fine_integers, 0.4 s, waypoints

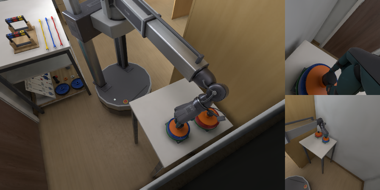R 757 -323 870, 0 -1 -100, -52 -86 1, 6, tips 8 28 121, 18 66 123, 7 33 70, -7 29 64, -17 31 57. Base. Camera 775 -644 1528, -33 43 -84, 77 64 2
75670,-32252,87049,30219,-8382,-5,593,812,2827,12111,1758,6586,12296,694,3255,6967,-750,2919,6380,-1719,3053,5692,0,0,0

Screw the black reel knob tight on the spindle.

75666,-32164,87065,30169,-8623,-105,0,2545,5994,10620,2097,3305,11084,694,3232,6973,-782,2897,6316,-1648,3054,5781,-1,72,-2
